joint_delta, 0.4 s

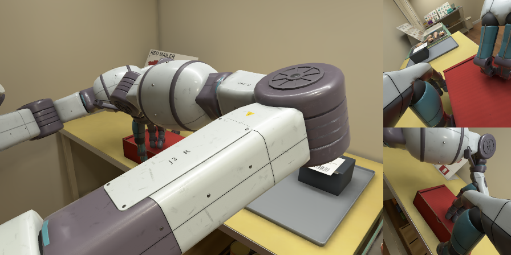R joints 145 19 -100 113 66 -65 76, 670 178 935, 4 2 -100, 89 46 5, 63, tips 21 17 153, 30 99 154, 6 101 154. L joints 112 40 -59 74 105 -86 -49, 846 195 900, -7 -2 -100, -12 99 -1, 61, tips 22 -17 153, 29 -99 155, 6 -99 155. Torso joints 274. Base. Camera 141 -510 1377, 66 64 -40, 70 -72 0

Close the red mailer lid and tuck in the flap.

R505504502499515500490498t499500500i500500500m500497500 L509493501485500492497499t500500500i500501500m500500500 B500500500
